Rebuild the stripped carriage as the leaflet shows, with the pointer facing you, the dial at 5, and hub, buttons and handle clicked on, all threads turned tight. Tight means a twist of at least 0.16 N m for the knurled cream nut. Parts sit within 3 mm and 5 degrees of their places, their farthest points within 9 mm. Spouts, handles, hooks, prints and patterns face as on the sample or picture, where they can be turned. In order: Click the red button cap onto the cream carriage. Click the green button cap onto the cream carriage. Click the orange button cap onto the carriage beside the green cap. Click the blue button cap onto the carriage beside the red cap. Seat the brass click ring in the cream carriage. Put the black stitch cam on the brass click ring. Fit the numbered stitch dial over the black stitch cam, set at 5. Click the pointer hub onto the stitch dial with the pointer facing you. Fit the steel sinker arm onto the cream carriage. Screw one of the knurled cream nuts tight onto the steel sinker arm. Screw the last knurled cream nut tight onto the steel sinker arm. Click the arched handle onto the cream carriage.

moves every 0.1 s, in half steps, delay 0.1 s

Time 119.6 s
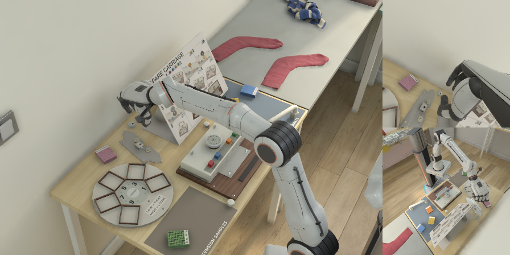C544 R448805581496598521431482571018t524539655i524595657m509562605r486557594l470555584e553736480

R444530532503538493500
R455542539505538495500
R478554544508536497500
R499566547508536497500
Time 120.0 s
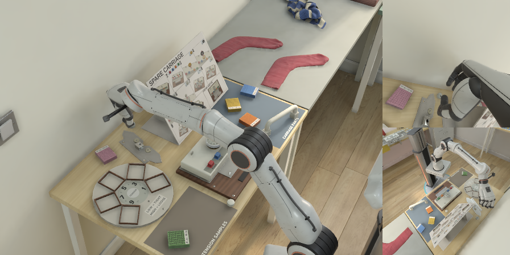C544 R438811587505597522450483585018t524539655i524595657m509562605r486557594l470555584e539747486

R519570546508534497500
R531572544506532497500
R532562538506526497500
R529552530505520495500
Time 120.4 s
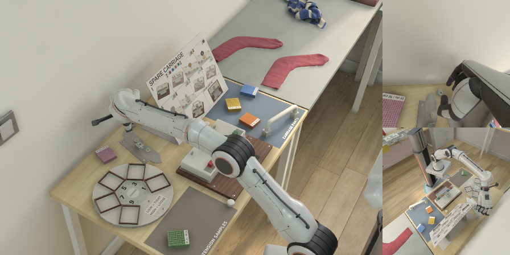C544 R441825597512597523473481594018t524539655i524595657m509562605r486557594l470555584e531760491

R521536521504512497500
R514524514502506498500
R509512507502504498500
hold
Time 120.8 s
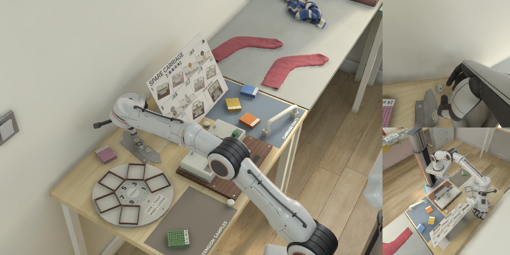C544 R446834602516596523483479596018t524539655i524595657m509562605r486557594l470555584e528766495

R502498498
hold
hold
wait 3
R504496497
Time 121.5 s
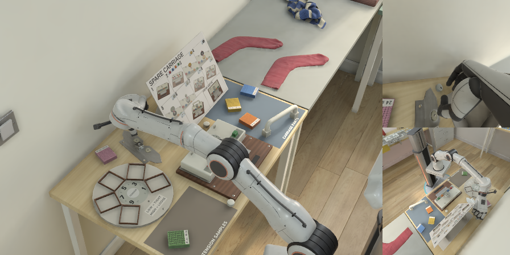C544 R446835602517596524483479596018t524539655i524595657m509562605r486557594l470555584e528766495

hold
hold
hold
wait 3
R499502508494496503500
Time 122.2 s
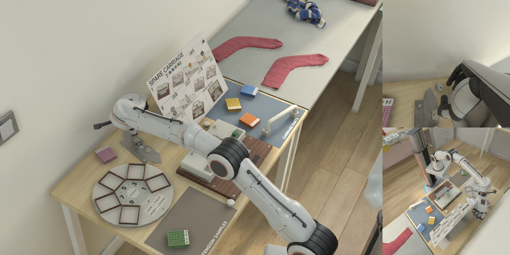C544 R446835602517596524483479596018t524539655i524595657m509562605r486557594l470555584e528765494

R496508517491494505500
R497512523489492506500
R497510521489492506500
R495510521489492506500
